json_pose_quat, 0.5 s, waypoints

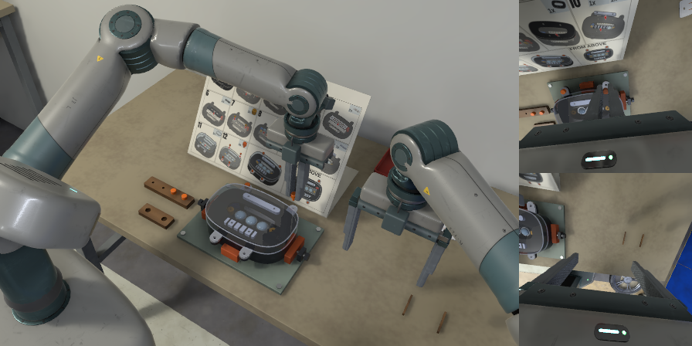R 502 -281 166, 0 0 -100, 10 -99 0, 128. L 585 -33 106, 1 0 -100, 11 -99 0, 12. Camera -15 -396 840, 57 44 -70, 63 -78 2
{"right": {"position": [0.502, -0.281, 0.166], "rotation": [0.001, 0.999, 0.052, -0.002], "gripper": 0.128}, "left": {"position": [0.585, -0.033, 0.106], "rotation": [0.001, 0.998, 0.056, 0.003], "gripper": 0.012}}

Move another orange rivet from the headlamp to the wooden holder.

{"right": {"position": [0.502, -0.280, 0.167]}, "left": {"position": [0.539, 0.072, 0.126], "rotation": [0.001, 0.999, 0.052, -0.002], "gripper": 0.000}}
